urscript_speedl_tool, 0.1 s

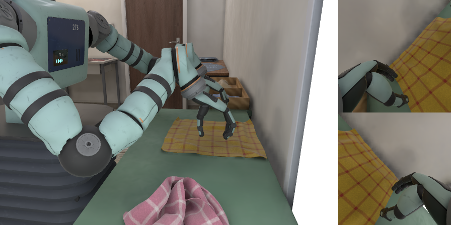R 111 241 609, 0 100 0, 99 0 -15, 47, tips 13 9 105, 17 68 105, 4 69 105. L 146 241 838, 0 100 0, -99 0 17, 45, tips 13 -11 105, 17 -69 106, 4 -69 105. Base. Camera 297, 0 29 96, 100 1 0

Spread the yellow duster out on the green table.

speedl(in_tool([0.003, 0.001, 0.037, 0.01, 0.04, 0.04]), a=5) # right
rq_move(112) # right
set_thumb([0.000, -0.021, 0.000]) # right
set_index([0.000, 0.027, 0.000]) # right
set_middle([0.000, 0.000, 0.000]) # right
speedl(in_tool([0.000, -0.015, 0.038, 0.00, 0.00, 0.04]), a=5) # left
rq_move(123) # left
set_thumb([0.000, -0.009, 0.000]) # left
set_index([0.000, 0.021, 0.000]) # left
set_middle([0.000, 0.000, 0.000]) # left
set_base([0.000, 0.000, 0.00])
